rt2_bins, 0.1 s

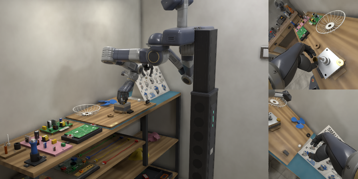R 406 -237 1042, 0 0 -100, 98 21 0, 29, tips 15 25 124, 24 69 125, 6 69 125, -10 41 66, -21 39 59. L 405 81 914, -1 0 -100, -20 -98 0, 21, tips 16 -30 123, 23 -66 125, 6 -66 124, -10 -40 66, -22 -39 59. Base. Camera -680 1646 1476, 52 -82 -24, -84 -53 -2

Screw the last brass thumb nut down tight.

0 128 128 128 128 128 128 178 128 128 128 128 128 128 128 128 128 128 128 128 128 128 128 128 128 128 128 128 128 244 129 115 123 127 135 126 128 135 126 128 128 127 128 128 126 128 128 128
